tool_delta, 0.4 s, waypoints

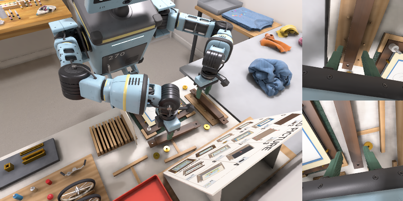R 54 635 387, 0 100 1, 42 1 -91, 48. L 249 650 612, 0 100 0, -87 0 -49, 45. Base. Camera 706, -1 75 66, 100 1 0

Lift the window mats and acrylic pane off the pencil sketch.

R522473479498497532552 L488509468482501499487 B500500500
